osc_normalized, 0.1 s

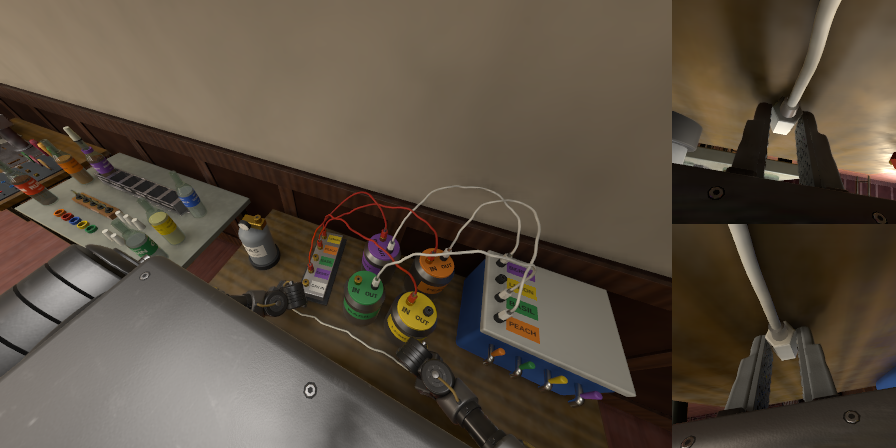R 322 -228 739, 1 -62 -79, 100 2 0, 21. L 293 429 739, -6 66 -75, -100 -9 0, 21. Base. Camera 118 36 1610, 56 30 -77, 47 -88 0

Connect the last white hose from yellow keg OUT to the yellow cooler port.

[-0.002, -0.005, 0.010, 0.025, -0.017, -0.003, 1.00, 0.000, -0.017, 0.023, -0.012, -0.016, 0.006, 1.00, 0.000, 0.000, 0.000]
